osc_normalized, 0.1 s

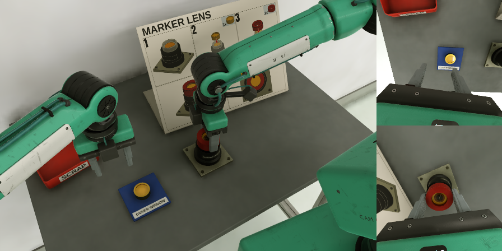R 491 40 82, 0 -1 -100, -100 10 0, 57. L 458 284 144, 1 0 -100, 0 -100 0, 58. Camera 9 278 757, 61 -23 -76, -38 -93 -2

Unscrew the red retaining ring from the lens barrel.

[0.004, -0.002, 0.000, 0.000, -0.003, 0.356, 0.15, 0.000, 0.000, 0.000, 0.000, 0.000, 0.000, -0.05]
